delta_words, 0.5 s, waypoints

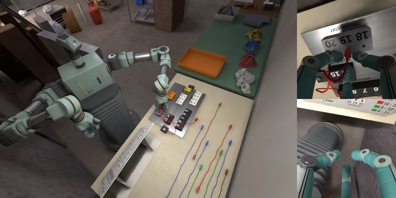R -369 648 290, 0 100 0, -82 0 -57, 23, tips 0 -20 147, 17 10 146, -17 9 146. L 15 860 554, -1 100 -5, 33 5 94, 19, tips 0 21 146, 15 -6 144, -15 -6 144. Base. Camera 947, -8 80 59, 99 10 0

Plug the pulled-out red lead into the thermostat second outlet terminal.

R right 0 open 1t500500500i500500500m500500500 L up 1 away 1 tipaway 1 close 3t500492500i496500503m503498503 B500500500
